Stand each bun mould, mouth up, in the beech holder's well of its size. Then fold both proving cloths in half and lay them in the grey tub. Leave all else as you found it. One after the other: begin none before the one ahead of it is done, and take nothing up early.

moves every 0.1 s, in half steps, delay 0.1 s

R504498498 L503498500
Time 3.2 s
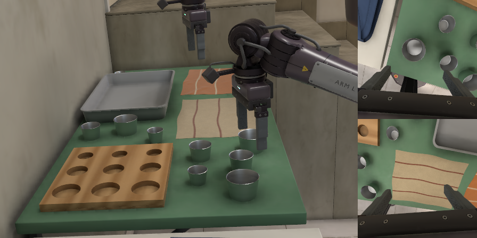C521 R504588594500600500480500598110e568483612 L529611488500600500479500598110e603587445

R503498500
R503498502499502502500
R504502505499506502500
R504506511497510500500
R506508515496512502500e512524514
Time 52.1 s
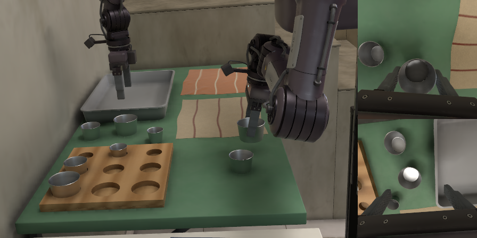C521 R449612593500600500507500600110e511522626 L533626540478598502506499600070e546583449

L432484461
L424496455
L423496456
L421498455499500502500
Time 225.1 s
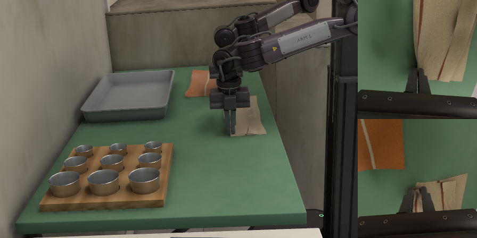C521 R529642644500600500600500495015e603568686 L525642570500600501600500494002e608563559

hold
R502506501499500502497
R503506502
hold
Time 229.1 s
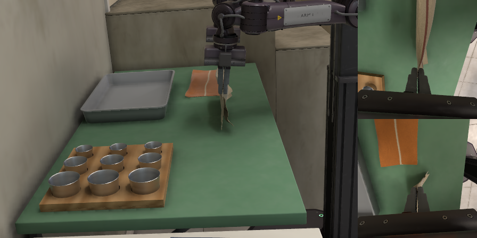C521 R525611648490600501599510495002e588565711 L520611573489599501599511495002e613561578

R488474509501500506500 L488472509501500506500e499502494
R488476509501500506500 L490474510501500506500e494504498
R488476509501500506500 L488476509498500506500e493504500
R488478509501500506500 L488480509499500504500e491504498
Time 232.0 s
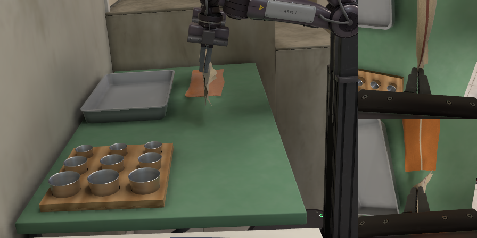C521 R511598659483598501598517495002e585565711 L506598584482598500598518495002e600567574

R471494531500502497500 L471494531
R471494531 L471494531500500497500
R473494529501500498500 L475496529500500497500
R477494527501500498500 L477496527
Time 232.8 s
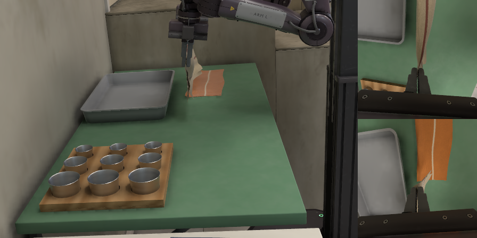C521 R499597671487599501599513494002e582568704 L495597597487599500599513495002e583570576

R488498513 L490498513
R490496510500500500500 L492496511500500500500
R494496508 L493496510
R495498506 L495498506
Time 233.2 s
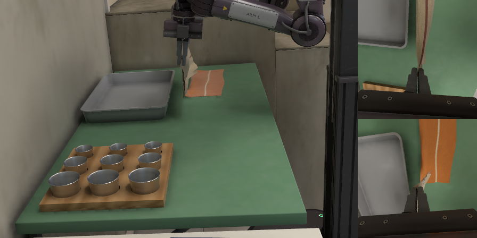C521 R496596675487599500599513494002e580568703 L492596600488599500599512494002e580571577

L498498503501500498500
hold
L503500500500500500500
L504500498
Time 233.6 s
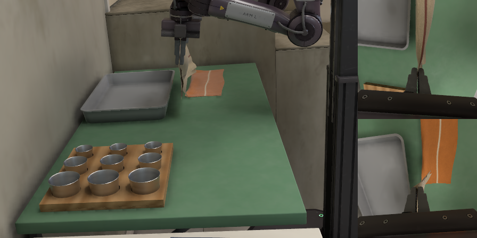C521 R496596675487599500599513494002e580568702 L491596601488599501599512494002e579570578

hold
hold
hold
R504498498 L502498497
hold
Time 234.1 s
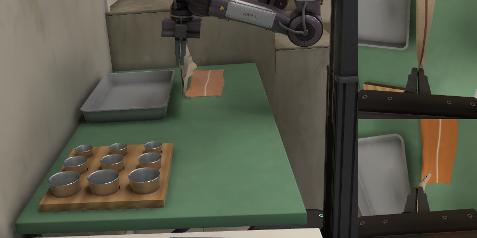C521 R496596675487599501599513494002e580568703 L491596601488599501599512494002e579570578

hold
R501498498
hold
hold
hold
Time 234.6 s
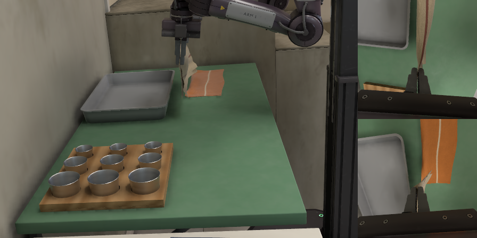C521 R496596675487599501599513494002e580568703 L491596600488599501599512494002e579570578

B504497500
B513488500
L499500502 B525478500
B533470501
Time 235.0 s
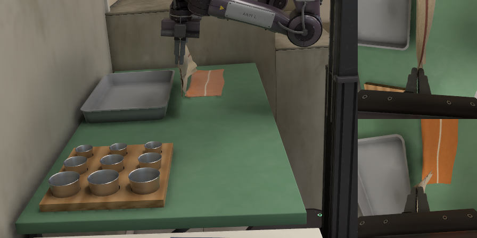C521 R493595677487599501599513494002e575568708 L489596602488599501599512494002e574570583

B537467501
R498502506500500497500 B535469500
R504498498 B527476500
B515486500
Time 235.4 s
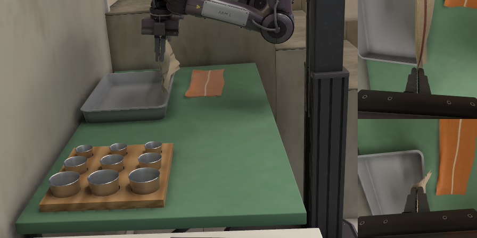C521 R476597694489599500599511494002e560568722 L472597620489599500599511494002e560570597

hold
hold
hold
hold
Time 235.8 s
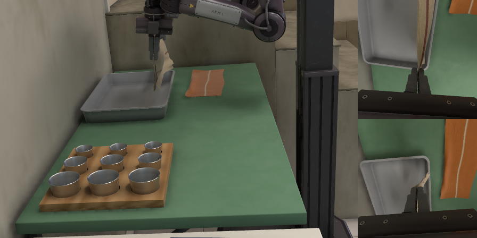C521 R477596695488599501599512495002e560568723 L472596620488599501599512494002e560570598

hold
hold
R502498501
hold
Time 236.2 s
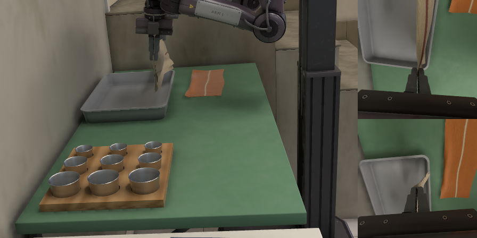C521 R475596695489599501599511494002e559568723 L471596621488599500599512494002e559571598

hold
hold
hold
hold
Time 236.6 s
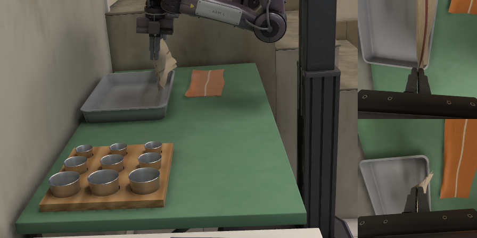C521 R476596695488599501599512494002e559568723 L471596620488599501599512494002e559570598

hold
hold
hold
hold
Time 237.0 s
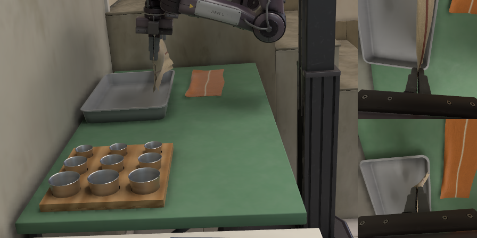C521 R475596695488599501599512494002e559568723 L471596621488599501599512494002e559570598

hold
hold
hold
hold
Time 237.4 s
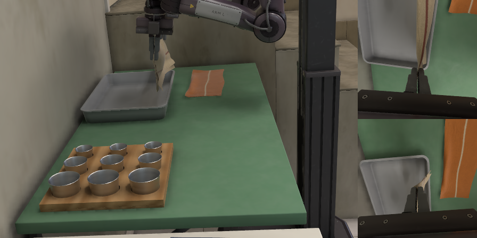C521 R475596695488599501599512494002e559568723 L471596621488599501599512494002e559570598

hold
hold
hold
hold
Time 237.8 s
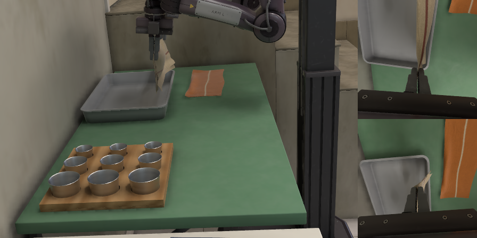C521 R475596695488599501599512494002e559568723 L471596621488599501599512494002e559570598

hold
hold
R498502499 L498502499
R494506501 L496506499501500498500
R493506500501500498500 L493506500
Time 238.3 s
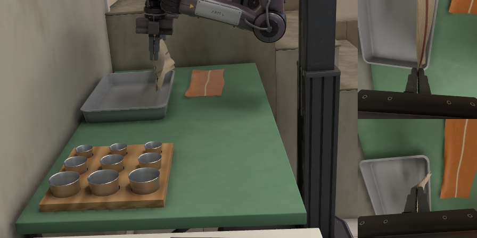C521 R475596695488599501599512494002e559568723 L471596621488599501599512494002e559571598

R493508500500500497500 L492508501500500497500
R493510500500500497500 L493510500
R491510498 L493510500
R493510500500500497500 L494512498500500497500
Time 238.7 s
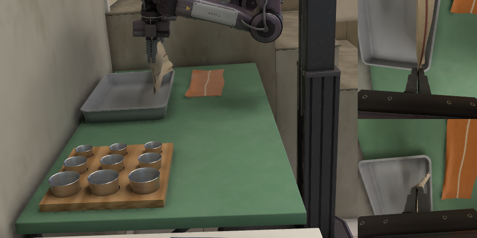C521 R473599695490600501599510494002e557569720 L468599621490600501599510494002e556570598

R496512499 L496512499
R497516500500500497500 L497514500500500497500
R500516500501500496500 L497516500501500496500
R500518500501500496500 L498518499501500496500
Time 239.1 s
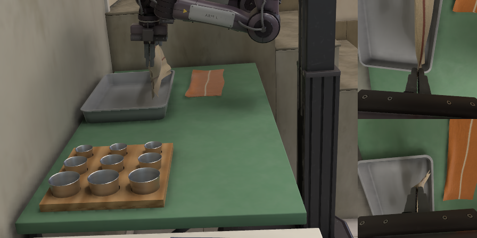C521 R471602696493600500600507494002e556569718 L467602621493600500600507494002e554570599

R498520499501500496500 L500520500501500496500
R498520499500500497500 L500522500499500494500
R498520499498500496500 L498522499
R498522499499500494500 L498522499500500497500
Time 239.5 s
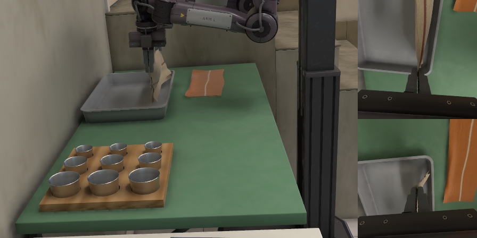C521 R471607696496600500600504494002e555570715 L466607621497600500600503494002e553570598

R497522500501500496500 L497522500499500494500
R494522501501500496500 L496522499499500494500
R493522500499500494500 L493522500501500496500
R492520501499500494500 L490520500501500496500
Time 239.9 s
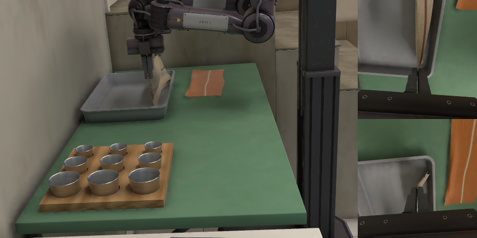C521 R469612696501600500600499494002e553570711 L465613621501600500600499494002e550570598

R490518500 L490518500499500494500
R486518499500500497500 L487518500
R483518499501500496500 L483516499500500497500
R482516501501500496500 L483516499501500496500
